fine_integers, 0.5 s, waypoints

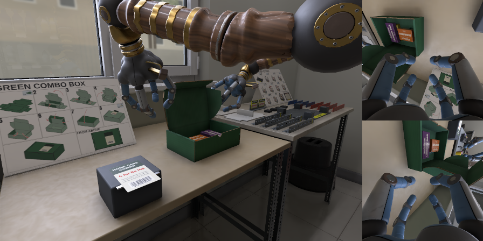R 685 -137 898, 6 80 -60, 70 39 60, 60, tips 0 -40 179, 39 1 179, 0 40 179, -40 0 179. L 604 269 952, 24 -42 -87, -68 57 -47, 60, tips 0 40 179, 40 0 179, 0 -40 179, -40 0 178. Base. Camera 57 583 1067, 76 -59 -26, -62 -79 -1
68486,-13749,89846,-10110,-23656,-12238,5994,0,-3979,17916,3943,57,17872,-2,3975,17902,-3989,-26,17862,60446,26872,95193,-12090,27331,-7769,5991,0,3957,17869,3953,21,17894,-34,-3994,17882,-3995,31,17848,0,0,0

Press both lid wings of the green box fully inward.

68472,-13744,89841,-10088,-23647,-12254,6028,0,-3978,17921,3951,53,17867,20,4046,17872,-3997,-24,17857,66259,27729,91569,-12445,28722,-12484,6026,0,3964,17868,3972,24,17900,-46,-4041,17904,-3990,35,17852,-2,-6,-1
